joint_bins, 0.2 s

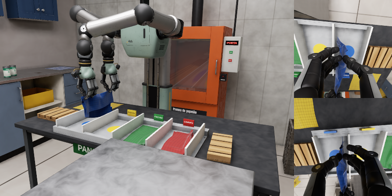R joints 105 3 -112 103 -66 10 89, 440 36 185, 0 0 -100, -16 99 0, 0, tips 0 -10 144, 23 18 147, 0 6 144, -23 18 147. L joints 101 8 -116 69 -68 19 -108, 622 52 186, 1 -4 -100, 16 -99 4, 0, tips 0 8 144, 23 -18 147, 0 -10 144, -23 -18 147. Torso joints 816. Base. Camera 1359 950 460, -79 -56 -25, -58 81 1

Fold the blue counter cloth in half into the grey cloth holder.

123 126 125 127 130 122 128 0 128 128 128 128 128 128 128 128 128 128 128 128 124 128 127 129 131 124 130 0 128 128 128 128 128 128 128 128 128 128 128 128 128 128 128 128
